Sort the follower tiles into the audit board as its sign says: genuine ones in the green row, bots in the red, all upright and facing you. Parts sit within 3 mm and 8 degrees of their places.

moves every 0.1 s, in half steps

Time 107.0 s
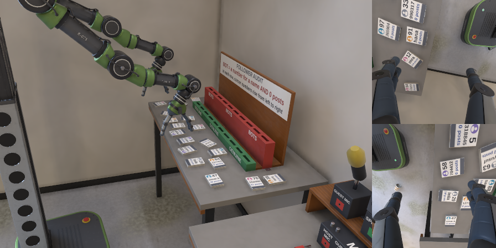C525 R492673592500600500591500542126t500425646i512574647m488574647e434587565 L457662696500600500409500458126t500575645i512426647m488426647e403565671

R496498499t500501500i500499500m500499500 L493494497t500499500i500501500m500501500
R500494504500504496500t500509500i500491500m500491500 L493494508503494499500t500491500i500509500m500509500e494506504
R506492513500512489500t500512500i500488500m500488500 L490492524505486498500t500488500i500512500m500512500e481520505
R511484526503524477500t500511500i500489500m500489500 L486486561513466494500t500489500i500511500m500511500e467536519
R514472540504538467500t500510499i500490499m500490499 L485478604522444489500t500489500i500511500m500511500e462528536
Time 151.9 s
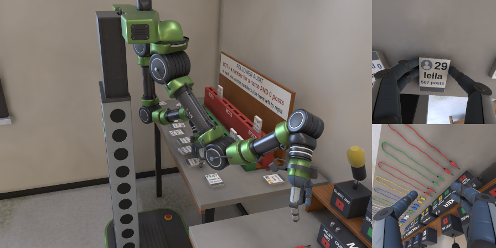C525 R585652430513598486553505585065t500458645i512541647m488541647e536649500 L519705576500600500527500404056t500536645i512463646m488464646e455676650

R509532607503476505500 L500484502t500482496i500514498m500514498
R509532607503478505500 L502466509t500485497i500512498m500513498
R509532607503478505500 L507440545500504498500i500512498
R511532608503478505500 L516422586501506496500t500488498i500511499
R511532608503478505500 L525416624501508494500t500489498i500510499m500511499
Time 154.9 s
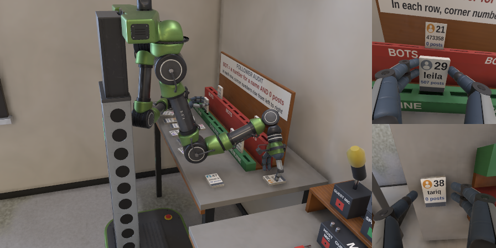C525 R597697542500600500472500596065t500458645i512541647m488541647e513672548 L532681706596500529529500404053t500535645i512465646m488465647e447672625

L502502500
hold
hold
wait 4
R499500498 L497500497
hold
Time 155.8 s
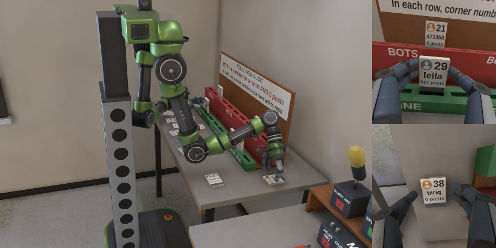C525 R597698542500600500472500596065t500458645i512541647m488541647e513672548 L532681706596500529529501404053t500535645i512465646m488465647e446672625

hold
L498498500
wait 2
R498512501 L500506502
R498524501 L501514502500500502500
R498532501 L501522502
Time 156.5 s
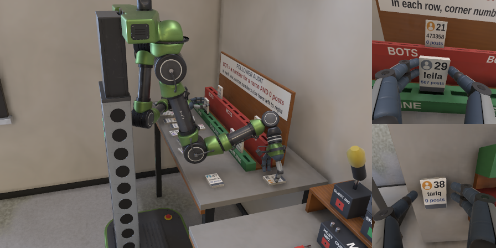C525 R597699541500600500472500596065t500458645i512541647m488541647e512673548 L532682706596500529529501404053t500535645i512465646m488465647e446672625

R498532500 L501526502
R498528500 L500528500
R498520500 L498524500
L498516500
hold
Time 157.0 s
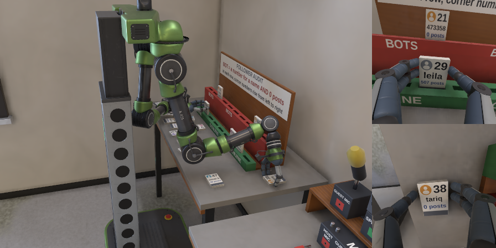C525 R597705542500600500472500596065t500458645i512541647m488541647e511673548 L533687706596501529529501404053t500535645i512465646m488465647e447673626

hold
R498500500
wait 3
Rt500504500i500496500m500496500 L498500500t500494499i500505499m500506499
R500500500t500505500i500495500m500495500 L498502500t500498500i500502500m500502500
Rt500505500 L498500500t500501500i500499500m500499500
Rt500505500i500495500m500495500 Lt500502500i500498500m500498500
